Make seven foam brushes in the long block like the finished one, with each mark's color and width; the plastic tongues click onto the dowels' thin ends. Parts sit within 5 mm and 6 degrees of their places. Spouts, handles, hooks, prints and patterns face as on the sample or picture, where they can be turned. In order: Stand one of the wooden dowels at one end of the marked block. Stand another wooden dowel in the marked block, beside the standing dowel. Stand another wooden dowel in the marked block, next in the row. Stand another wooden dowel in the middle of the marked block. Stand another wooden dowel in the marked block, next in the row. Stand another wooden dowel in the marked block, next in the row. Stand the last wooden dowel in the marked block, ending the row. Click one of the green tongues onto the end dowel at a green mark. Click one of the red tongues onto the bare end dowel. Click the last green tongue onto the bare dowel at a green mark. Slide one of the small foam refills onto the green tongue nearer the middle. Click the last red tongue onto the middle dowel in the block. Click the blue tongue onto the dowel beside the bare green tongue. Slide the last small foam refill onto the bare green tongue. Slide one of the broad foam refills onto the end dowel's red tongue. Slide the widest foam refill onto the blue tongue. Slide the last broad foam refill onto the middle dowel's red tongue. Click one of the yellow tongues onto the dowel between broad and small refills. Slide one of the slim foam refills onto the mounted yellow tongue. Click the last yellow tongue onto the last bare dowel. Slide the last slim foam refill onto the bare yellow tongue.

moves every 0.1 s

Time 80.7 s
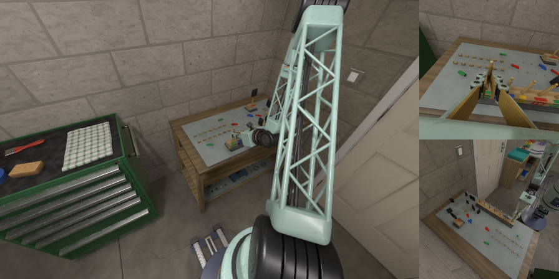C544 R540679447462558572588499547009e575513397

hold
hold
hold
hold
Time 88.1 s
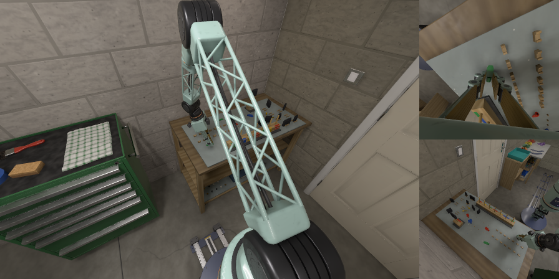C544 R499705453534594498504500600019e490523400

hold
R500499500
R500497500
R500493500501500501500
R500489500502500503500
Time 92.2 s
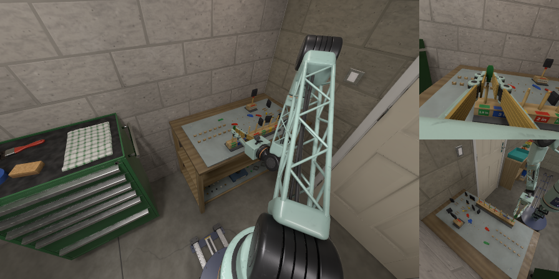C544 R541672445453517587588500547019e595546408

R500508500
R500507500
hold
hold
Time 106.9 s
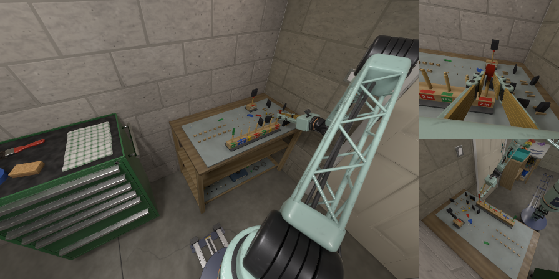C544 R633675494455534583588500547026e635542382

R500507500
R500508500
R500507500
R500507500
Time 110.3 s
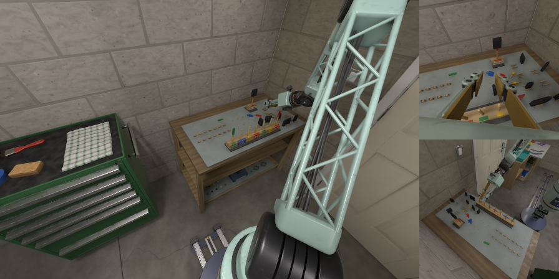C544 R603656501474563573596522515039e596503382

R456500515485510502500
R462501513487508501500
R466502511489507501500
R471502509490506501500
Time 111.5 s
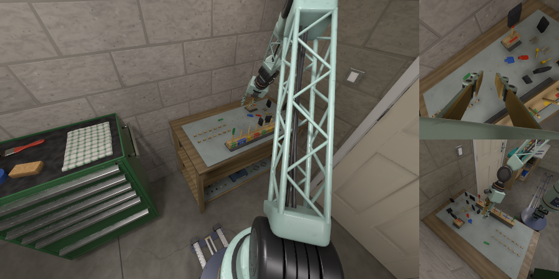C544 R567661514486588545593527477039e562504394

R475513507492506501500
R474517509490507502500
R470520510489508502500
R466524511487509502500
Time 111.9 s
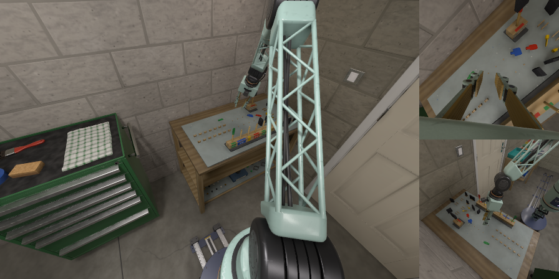C544 R555668518487594533590525464039e554512401

R461527513486510502500
R459529514485511503500
R457531514485512503500
R458530514486511503500
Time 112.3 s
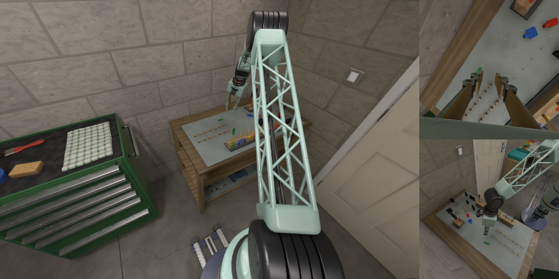C544 R541678523488598515583518447039e544533414

R461528513487510503500
R466526512488509504500
R474523509489509504500
R484520505489509504500
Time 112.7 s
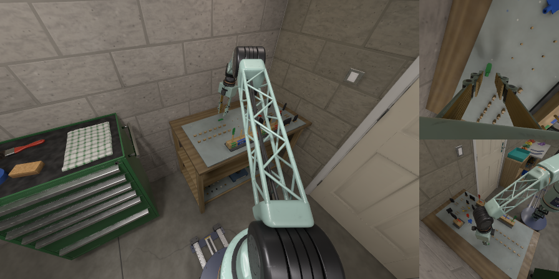C544 R524691528486599494572506431039e537561424

R492517503490508504500
R497513501493506504500
R499508500495504503500
R501503500
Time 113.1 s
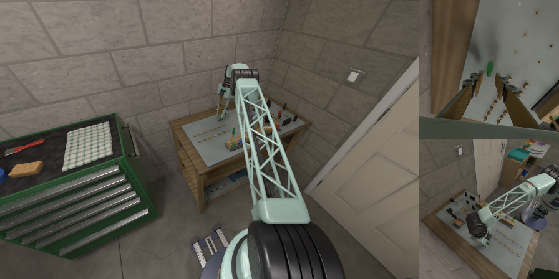C544 R522696529482597484565500424039e537583428

hold
hold
hold
hold
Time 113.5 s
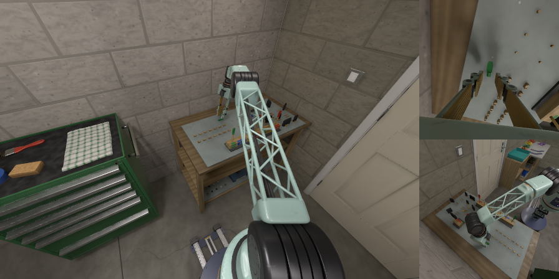C544 R522696528481597484565500424039e538584428

hold
R500504500500500500497
R500509500
R500515500
R500517501
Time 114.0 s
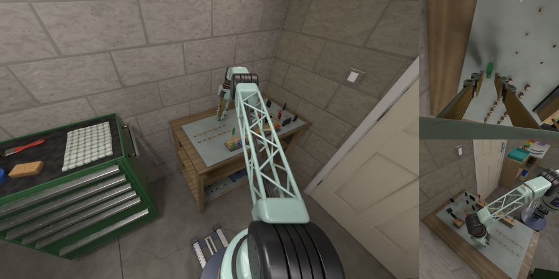C544 R522700528481597483565500424036e538587429

R500515501
R500511500
R500507500
hold
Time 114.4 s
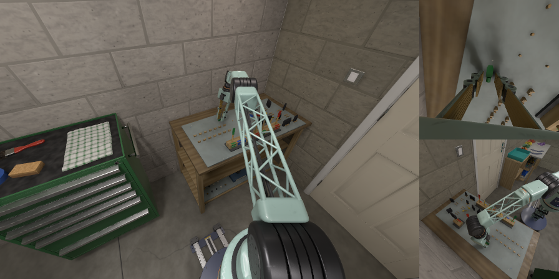C544 R522705529481597483565500424036e538592429

R500501500
hold
hold
R500500500500500500464
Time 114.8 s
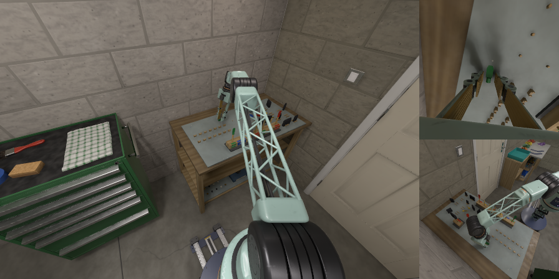C544 R522705529481597484565500424036e538591429

hold
hold
hold
hold
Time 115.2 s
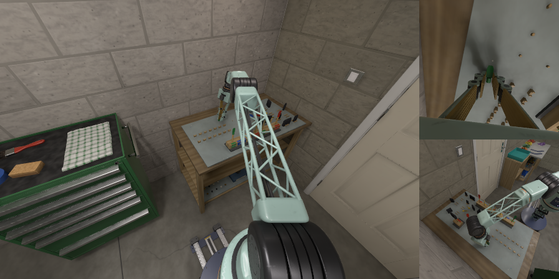C544 R522705529481597484565500424020e538591429

hold
hold
R500498500
R500496500
R500490500501499499500
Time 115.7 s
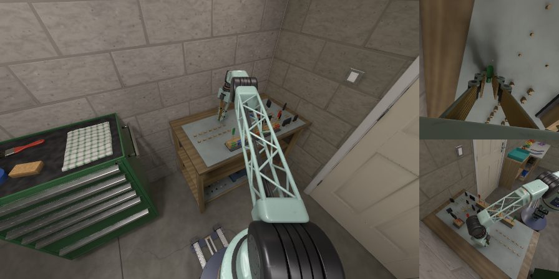C544 R522704529481597484565500424019e538591429

R501486499503498497500
R506483497505495494500
R512482494507493492500
R516481491508492491500
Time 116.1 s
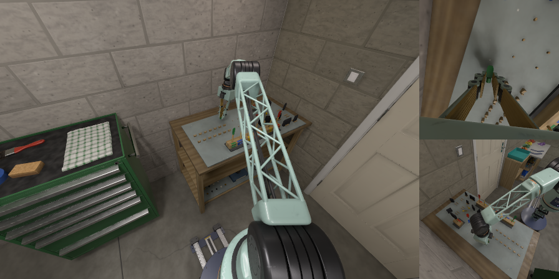C544 R526698527489599490571501430019e536572426

R520478488509491490500
R522478486510489490500
R523477485511488490500
R524476485511487490500
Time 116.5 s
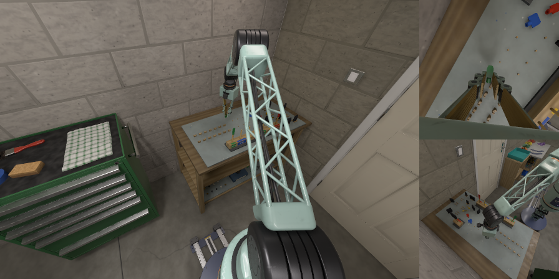C544 R535689521502600506582502442019e535543418

R524476485511486491500
R524477485510486491500
R523478486510486492500
R523478486510486494500
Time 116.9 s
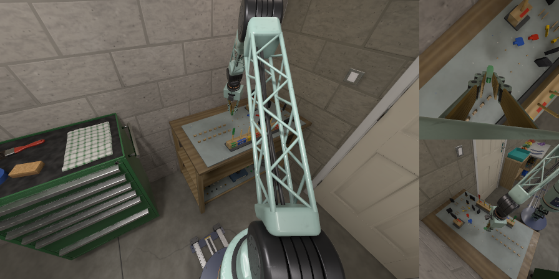C544 R545679515510596525592500461019e537521408

R524479485511486495500
R525479485511486496500
R526481484511486496500
R528483483511486497500
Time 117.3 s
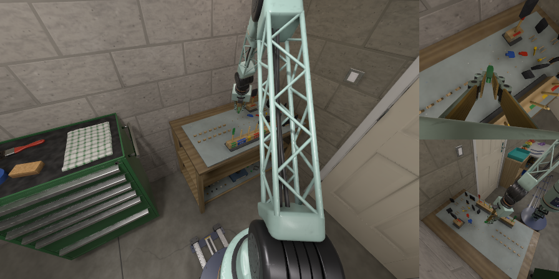C544 R556670508508590543598500482019e543505397

R529486482511486498500
R531490481512486499500
R532495479512487500500
R531498477513487501500
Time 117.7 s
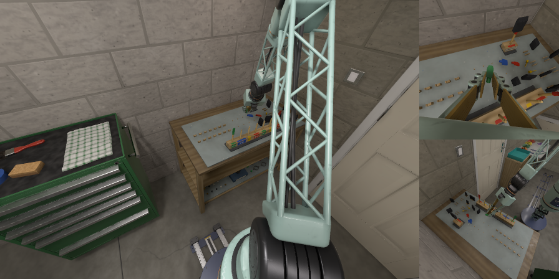C544 R569666500500580560600499502019e557498390

R532499477513488502500
R534501479513488504500
R534501479513489505500
R534501479514489505500
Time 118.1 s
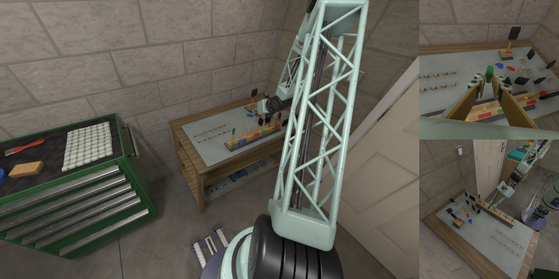C544 R583666490486567573598501518019e577499386

R534501479516490506500
R534503480517491507500
R531503482518492508500
R528503483518492507500
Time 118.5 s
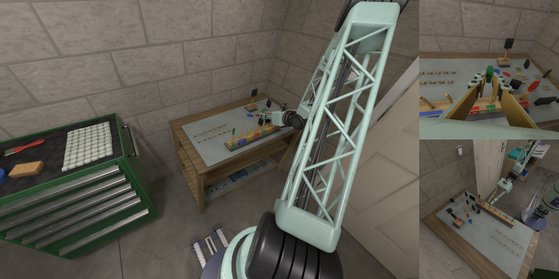C544 R596666482472547584595503530019e602510385

R522506487518492507500
R516508491518491507500
R510512496519491507500
R505513498519492507500
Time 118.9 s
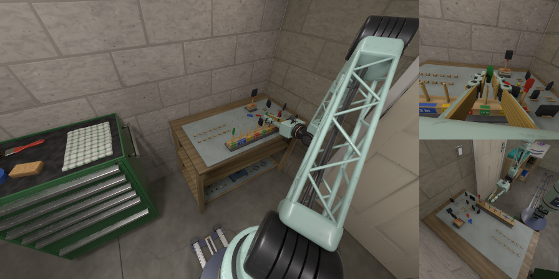C544 R602668478459522588591502542019e622530386

R502512500515494506500
R501509500511496504500
R499506501506497502500
R499503501
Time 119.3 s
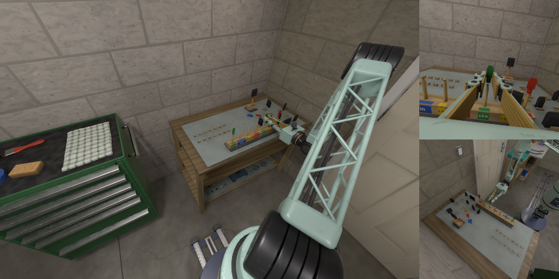C544 R602671478452508588588500548019e630548388

hold
hold
hold
R500503500
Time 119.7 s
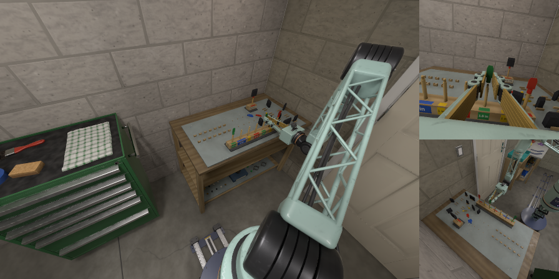C544 R602671478453508588588500548019e631548389

R500506500
R500507500
R500507500
hold
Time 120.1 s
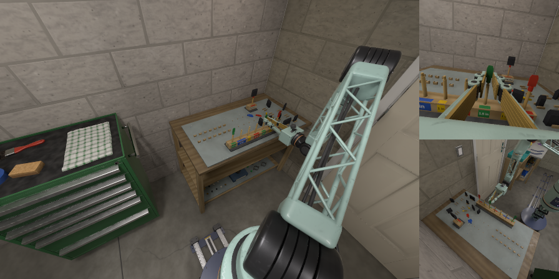C544 R602674478452508588588500548019e631551389

hold
hold
R500502500
R500505500
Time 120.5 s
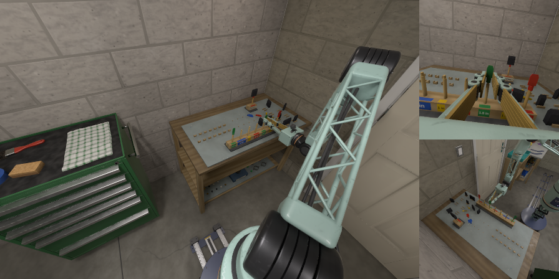C544 R602675478453508588588500548019e631551389

R500508500
R500508500
R500507500
R500506500
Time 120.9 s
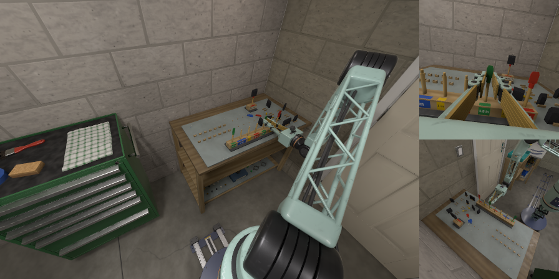C544 R603677478452507588588500548019e632554390

R500504500
R500501500
R499497500
R499495500
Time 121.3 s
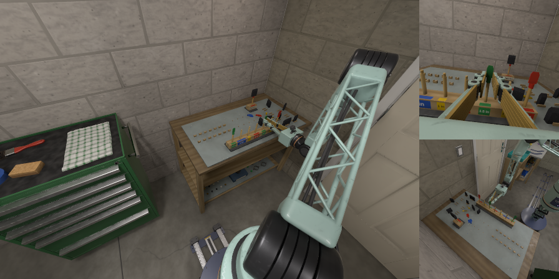C544 R602676478453508588588500548019e632553390

R500495500
hold
hold
R500500500
R500500500500500500513
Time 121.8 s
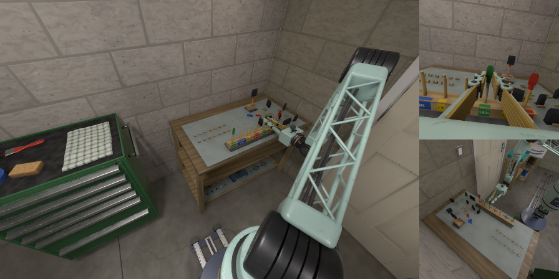C544 R602675478453508588588500548019e631552389

R500502500
R500504500
R500504500
hold
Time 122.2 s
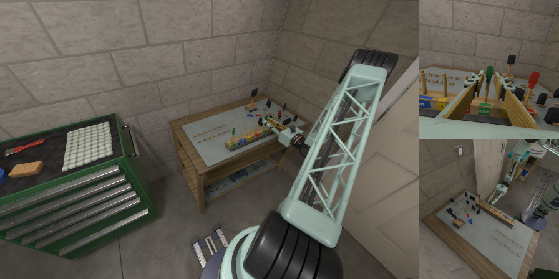C544 R602676478452508588588500548033e632553390

hold
hold
R501498499
R502495497
R504491493499501498500
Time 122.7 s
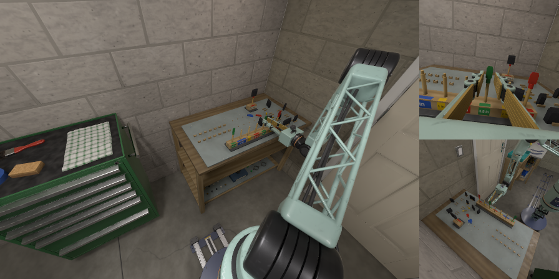C544 R603675477453508588588500548033e632552389

R505488491496503496500
R505484491492504492500
R503481494489505488500
R502475497489505485500
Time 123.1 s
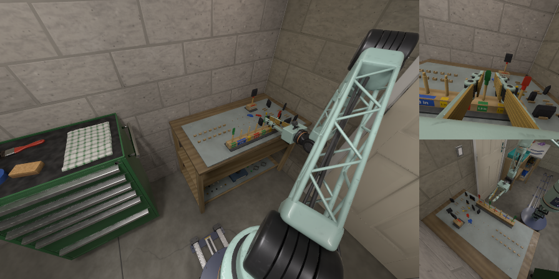C544 R605670474458518589590496543033e628535384

R501473500489505483500
R500473503488505483500
R499474505488504483500
R500477507488504483500
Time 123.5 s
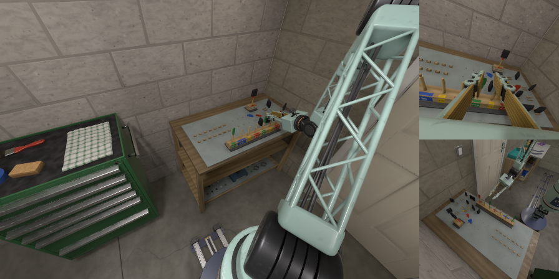C544 R605659474471539587590481538033e612508377

R501480510488504483500
R500483513488505483500
R500486517488505484500
R500491521487505484500
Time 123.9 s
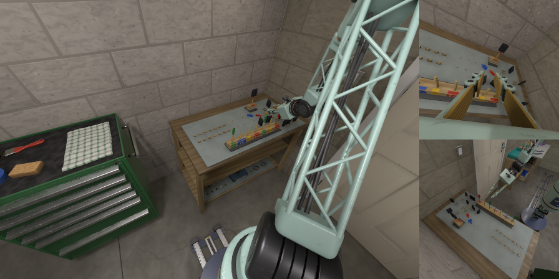C544 R606651480489559580586465538033e594492372

R500495525486505485500
R500501528485506486500
R500506529484507487500
R499513528483507490500
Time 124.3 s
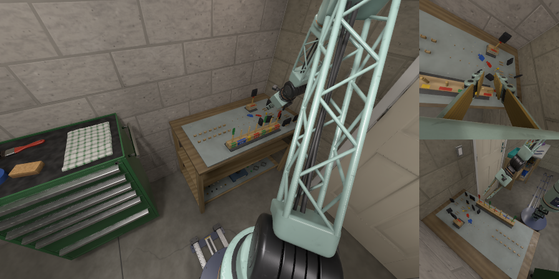C544 R606651491506575566581458541033e578488376

R499517527484507492500
R502523528483507494500
R501529529482507497500
R504533531482507500500
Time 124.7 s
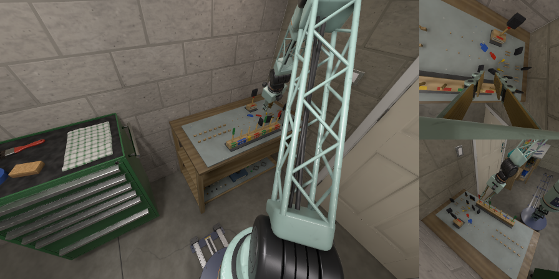C544 R605660499516587547581461544033e570499388

R503541527482506502500
R500542523484506503500
R500539520486506505500
R499533515488505507500
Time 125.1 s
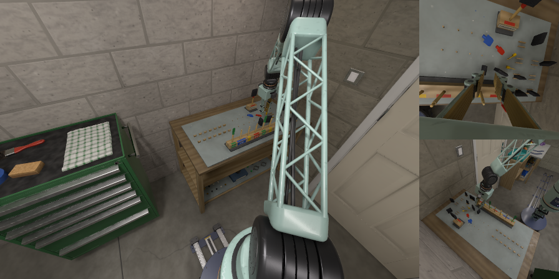C544 R606677511514598517587480544033e572524405

R499527508488504509500
R499519502490503510500
R500512500494502508500
R500506500497501505500
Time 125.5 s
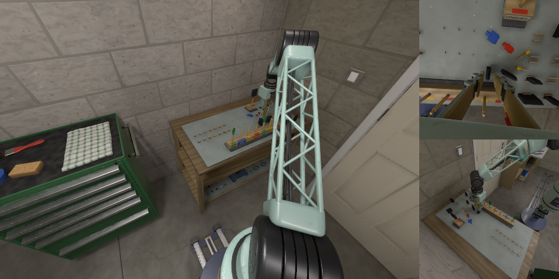C544 R605686513502600501591498542033e577544413

R499502500
hold
hold
hold
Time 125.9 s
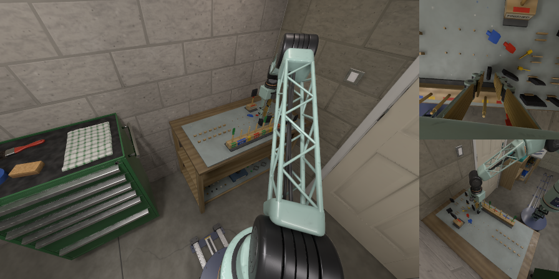C544 R605686513500600500591500541033e578545414

hold
R500508500
R500517500
R500528500
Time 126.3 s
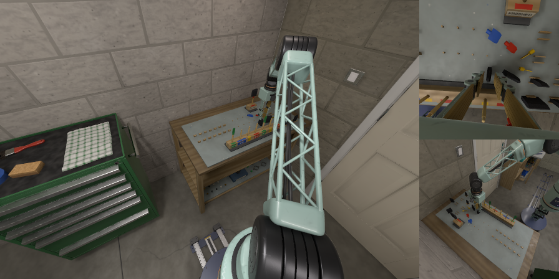C544 R605690513500600500591500541033e578547414

R500531500
R500528500501499500500
R500522500
R500511500
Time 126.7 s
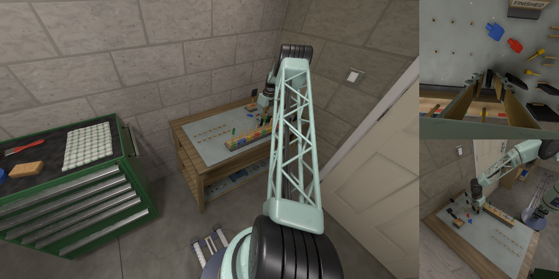C544 R605702513500600500591500542033e579555417

R500506500
hold
R500501500
hold
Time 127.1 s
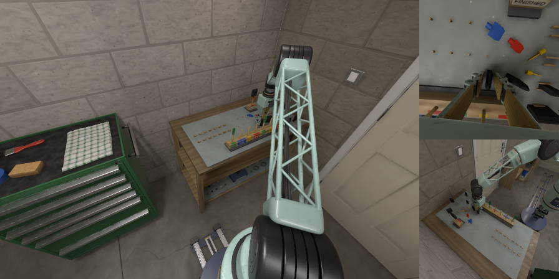C544 R605703513500600500591500542033e579555417

hold
R500499500500500500467
hold
R500500500
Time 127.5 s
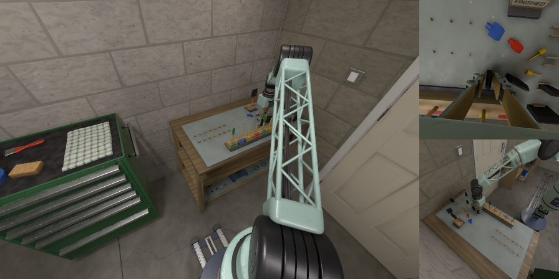C544 R605703513500600500591500542020e579555417

hold
hold
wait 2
R500498500
R500496500
